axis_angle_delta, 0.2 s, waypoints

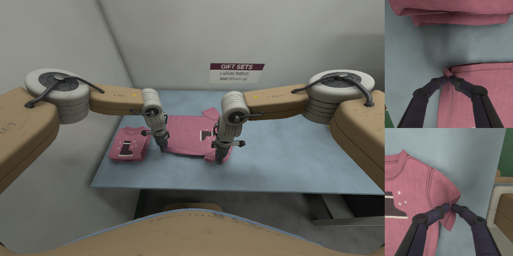R 350 -115 68, 1 0 -100, -100 2 -1, 0, tips 0 -6 146, 0 10 147. L 419 139 35, 1 0 -100, 100 -2 1, 0, tips 0 8 146, 0 -8 147. Base. Head 0 52. Camera 94 0 620, 61 0 -79, 0 -100 0

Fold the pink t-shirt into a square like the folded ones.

right position: -0.6 0.0 2.9; rotation: -0.34 0.94 0.07 0.3; thumb: 0.0 2.7 -1.7; index: 0.0 -3.7 -2.4
left position: -2.0 0.1 1.6; rotation: -0.05 0.98 -0.20 0.3; thumb: 0.0 -2.6 -1.6; index: 0.0 3.7 -2.6
base: 0.0 0.0 0.0
